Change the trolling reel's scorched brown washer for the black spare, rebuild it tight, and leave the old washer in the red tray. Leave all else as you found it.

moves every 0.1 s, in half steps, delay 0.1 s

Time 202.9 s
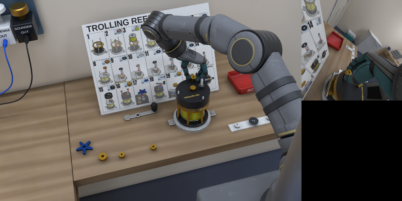C544 R524672451500600500599500488013t513526604i520551605m505551605e548608394

R502498500500464500500t501509498i499496499
R502498500500422500500t501509498i499495499m500494498e537440474
R502498500500386500500t500510497
R502498502500370500500t500511497i500494498m500493498
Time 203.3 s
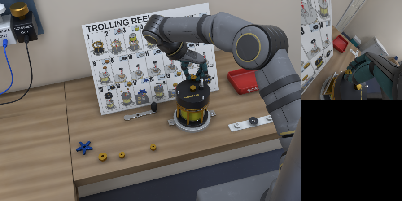C544 R524672451500600500597500522012t513526604i519551605m505550605e552600391

R502498500500366500500t500513496m500493497
R502498500500366500500t500514495i499494498e568428441
R502500500500366500500i499495498
R502500500500366500500
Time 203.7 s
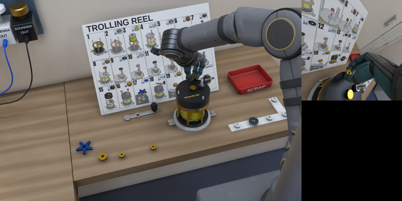C544 R524672451500600500553500585011t514526604i520550605m506550605e563587381

R502498500500366500500
R502500500498370500500e573484473
R502500500498376502500
R502502500498384502500
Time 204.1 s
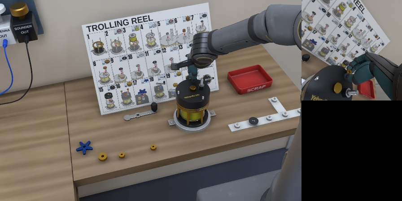C544 R524672451501600499488501599011t514528604i520551605m506551605e571583375

R500500502500390502500t498512496i499493498m499491496e643580549
R500498502501394504500
R503496504499388504500
R503496504499380504500
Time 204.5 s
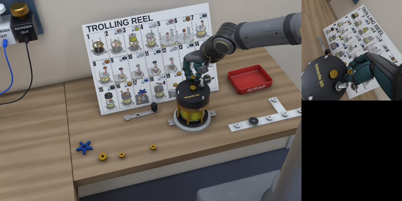C544 R524672450502600501425501566010t513527604i520550605m505551605e597599384

R503498504498372502500
R502498502498368502500
R502498502496364503500e442610569
R502500502496364503500
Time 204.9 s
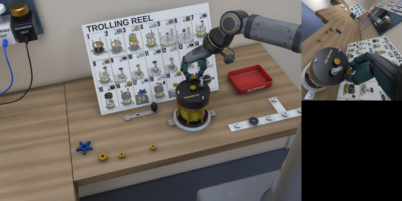C544 R524672451501600502400501496010t513527604i521550605m505550605e600623395

R502500502496364501500
R500500500496368501500
R500498498496400501500
Rt499510497i498494498m500494497
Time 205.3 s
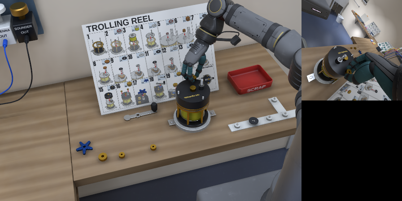C544 R524672451499600501429500429010t513528604i521551605m505550605e579630404

R502500500498514498500t499504499i499498499m500497499
R502500500500576498500t500500499i500501500m500501500e592496480
R502498500500618498500t500499500
R502498500498638500500t500498500i500502500m500502500
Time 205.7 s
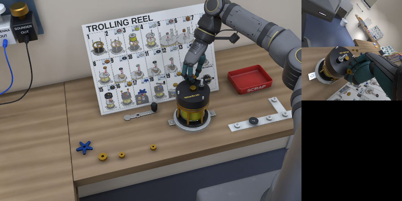C544 R524672451501600501414502450013t513526604i521552605m505552605e588629402

R502498498498642502500t500498500i500502500m500502500e617444434
R502500498499644504500t500497500i500503500m500503500
R500500498499642504500t500498500
R500502498499640504500i500502500m500503500
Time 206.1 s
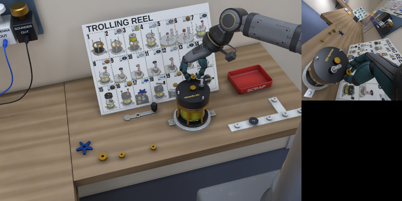C544 R524672451502600501404502529019t513524604i521555605m505554605e603616391

R499504496499636504500t500499500e412320424
R501504496500634502500i499501500
R502500498500634502500e329366427
R505494503502636502500
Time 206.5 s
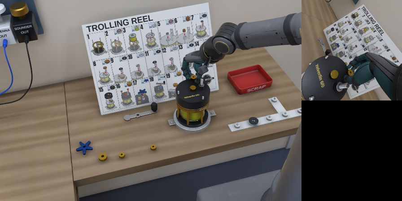C544 R523673450502600498452502588020t513523604i520555605m505557605e584587379

R505494507504638501500
R501492508504640501500
R501492506504644499500t500499501e427528537
R501494504504646497500e432548557
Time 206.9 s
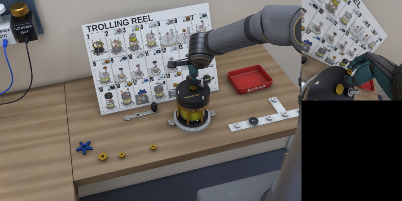C544 R524672451499600499529501596022t513523604i520557605m505557606e566584377

R500498502502646498500
R500500500500644498500
R500502498500644498500t500506500i500495500m500495500
R502502498500644498500
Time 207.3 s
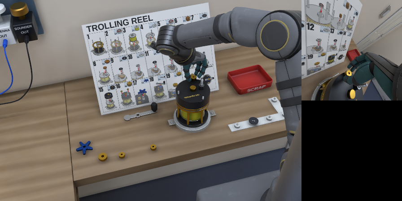C544 R524672451499600500590501543021t513523605i520556605m505556606e555595388

R499500496497622496500t500506500i500495500m500494500
R502500498498578498500t500502500i500498500m500499500
R502500498498536498500t501506498i500498499m500498499
Rt502511496i499496498m500495497
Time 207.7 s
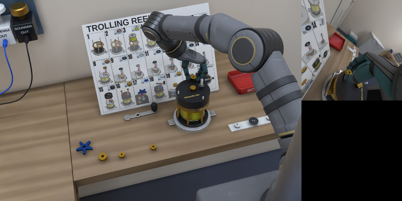C544 R524672451500600500599500489014t512526605i520552605m505552606e547607393

Rt502516494i499494497m500493496
Ri499494498m500494497
R502498500500494500500
R502498502500460500500e523470490
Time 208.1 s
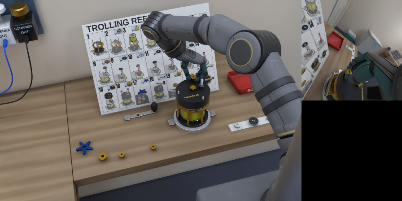C544 R523672451500600500599500489011t512528604i520551605m505551604e547607393

R504498501500418500500
R504498501500384502500i499493498
R504498499500368502500
R502498500500364500500e568418439
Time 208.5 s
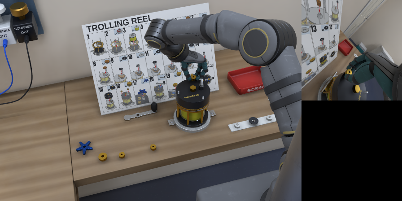C544 R523672451500600500590500543011t512527604i520550605m505551604e554596388

R502498500502362500500
R502498502500362500500
R502498502500364500500
R502498500500366500500e568468457
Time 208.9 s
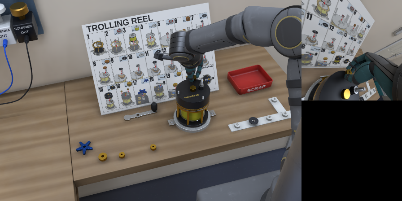C544 R524672451500600500533500594011t513527604i521550605m505550604e565585378

R502498500500368500500
R502500500500376502500
R500500502500386502500
R500500502500392502500e643582551
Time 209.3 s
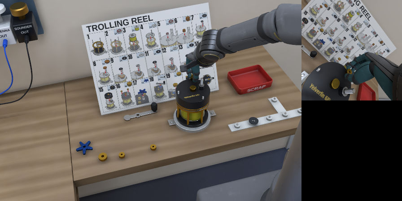C544 R524672450501600499469501595010t513528604i521551605m505551604e575583375

R500498502500394502500
R501496504501388504500
R501496504501378504500
R501496504499370504500
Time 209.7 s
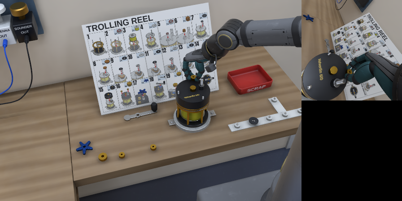C544 R524672451502600500414502551010t513528604i521551605m505551604e602607387

R500496502498364502500
R500498500498362502500e440606570
R500498500498362502500
R500498500498362502500
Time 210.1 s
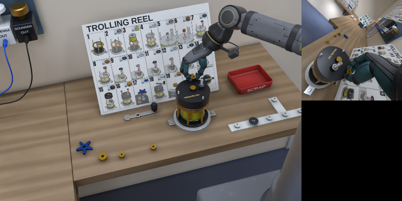C544 R524672451501600501403501475010t514528604i521551605m505551605e596626398

R500498498498368502500t499513496m500494498
R500498498498402500500
R500498498498448500500t499510497i498494498m500495498
R500498498498520500500t500504499i499498499m500498499e522502497
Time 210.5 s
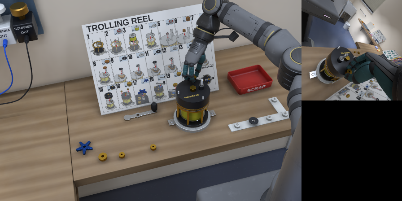C544 R524672451500600500434500424011t513528604i521551605m505552605e577630404

R500498500500580500500t501500500i500501500m500501500
R502498500500622500500t501499500i501502500e639482459
R502498498500638500500t501499500i500502500m500502500
R500498498498642502500t501498500i500502500m500502500
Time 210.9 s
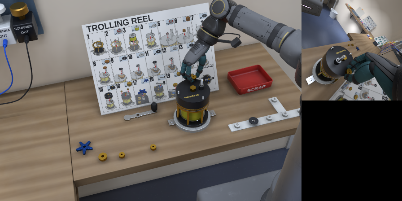C544 R524672451502600501405502470015t513526604i521554605m505553605e594627399

R500498498501642504500t500498500i500503500m500503500e580412429
R500498498501642504500i500502500m500502500
R499500496501638504500t500498500
R499504496500634502500
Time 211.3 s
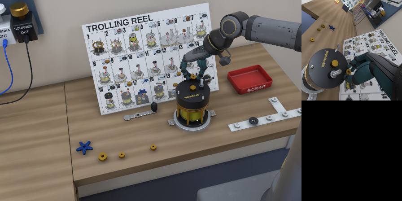C544 R524672451502600500413502550019t513524604i521556605m505556605e602608387

R500504498500632502500
R500498500502632502500t499499500i499500500m500501500e325368427
R505494503502634502500i499502501
R503492506504638501500t500499500
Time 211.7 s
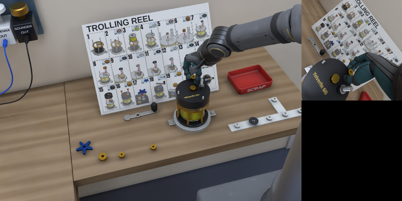C544 R524673450500600498472502596020t512523604i520556605m505556605e577584376

R501492506504640499500t501499500
R501492504504642497500
R500496502504642497500t500499500e431548555
R500498500501644496500
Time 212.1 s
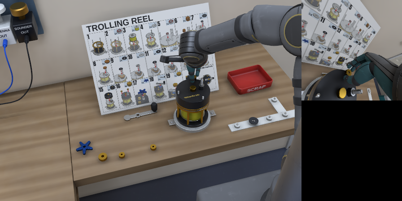C544 R524672451499600500551501586022t513522604i520557606m505557605e563586380

R500500500499644496500
R500502498498644498500t500505500i500493499m500496500
R499502496498642498500t500505500
R499502496498616498500i500494500m500495500
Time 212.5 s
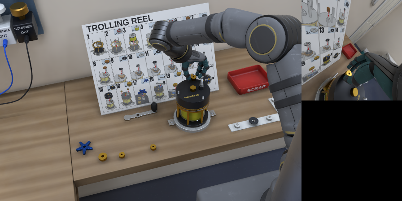C544 R524672451499600500598501520016t513524605i520552605m505554605e551600390

R502500498499572496500t500499500i500496500m500495500
R502500498500532498500t500501500i500501500m500498500
Rt501506498i499498499m500499499
Rt501513496i499496498m500497498
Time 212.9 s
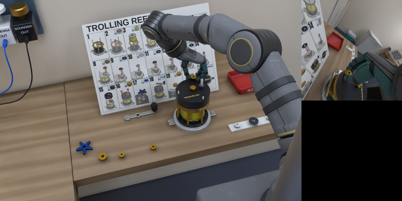C544 R524672451500600500599500488014t512524605i520551605m505551605e547607393

Rt502516495i499493498m500495497
R502500500500492500500e509498503
R502498500500456500500m499495498
R502498502500412500500t501513496i498493497
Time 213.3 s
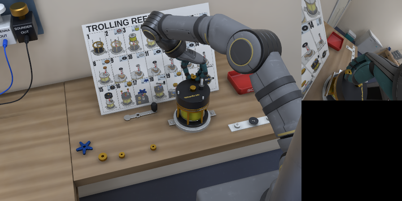C544 R523672451500600500600500494011t513527604i520550605m506551604e548606393

R502498502500380500500
R504498499500366500500m500495498e563412446
R504498499500364500500
R504498499500364500500
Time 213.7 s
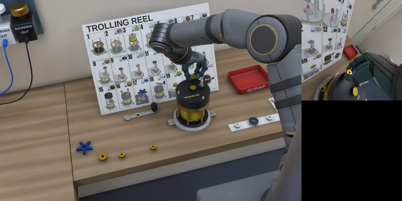C544 R523672451500600500578500562011t513527604i520550605m505550604e557592385

R502498500500364500500
R502498500500364500500
R502498500500366500500e569470461
R502500500498370500500
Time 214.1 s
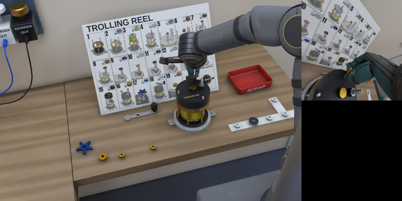C544 R523672451500600500521500598011t514527604i520550605m505550604e565584377

R502500500498380500500
R502500502500388502500e620546532
R502500502501396504500t499511496i499492498
R503498504501396504500
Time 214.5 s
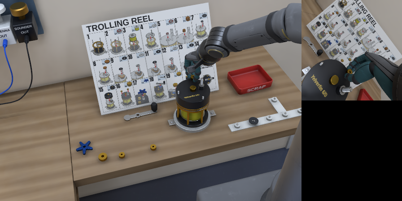C544 R524672450502600500446501584010t513529604i520551605m505552604e586588379

R503496504501390504500
R503496506499380504500
R503496504498370502500
R503498504498364502500e485642573
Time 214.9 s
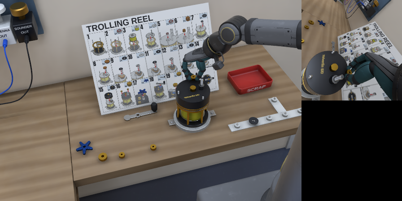C544 R524672450502600501405501532011t513528604i520550605m505551604e603613390

R500500502498362502500
R500500502496364503500
R500500502496364501500
R500500500496370501500
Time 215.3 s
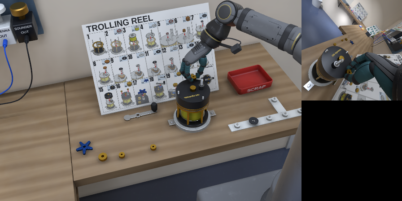C544 R524672451501600501411501455011t514528604i520550605m505551604e590628401

R500498500496406501500
R500498500498456500500t499509497i499494498m500496499
R500500500498528500500t499503499i500498499m500499499e532504495
R502500500500586500500t500499500i500501500m500501500
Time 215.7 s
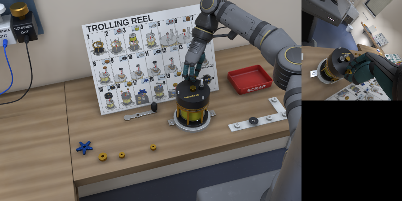C544 R524672451500600501434500425011t514528604i521550605m505551605e576629404

R502498500498624500500t500499500i500501500m500501500e639482457
R502498500498640500500t500498500i499502500m500502500
R500498500498644502500t500498500i499502500m500502500
R502498498499644504500t500497500i499502500m500503500e574406428
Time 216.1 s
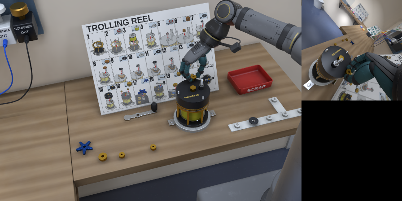C544 R524672451502600501400502492016t513525604i520553605m505553605e599623396

R502500498499644504500t500498500i500502500m500502500
R499502496499644504500i500502500
R499504496498640502500i500502500m500501500e389316422
R500504498500636502500
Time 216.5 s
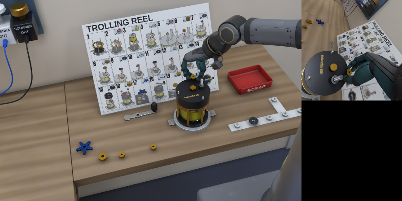C544 R523673450502600499427502568020t513523604i520556605m505555605e596598384

R502496502502634502500t500499501
R505492505504636501500e353432449
R505492509504640501500t500499500e392480484
R503490508506642501500e420512518
